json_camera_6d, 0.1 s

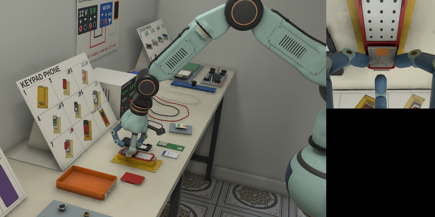R -121 137 1280, -29 86 42, -72 9 -69, 33, tips 0 -26 133, 23 16 133, -16 10 129. Base. Camera 654, 9 -92 -38
{"arm": {"position": [-0.121, 0.137, 1.280], "rotation": [0.633, 0.503, -0.589, -0.717, 0.093, -0.691], "gripper": 0.033, "thumb": [0.000, -0.026, 0.133], "index": [0.023, 0.016, 0.133], "middle": [-0.016, 0.010, 0.129]}, "base": [0.000, 0.000, 0.000]}

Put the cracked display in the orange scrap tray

{"arm": {"position": [-0.121, 0.131, 1.277], "rotation": [0.632, 0.503, -0.590, -0.718, 0.093, -0.690], "gripper": 0.018, "thumb": [0.000, -0.022, 0.131], "index": [0.018, 0.009, 0.129], "middle": [-0.017, 0.010, 0.130]}, "base": [0.000, 0.000, 0.000]}
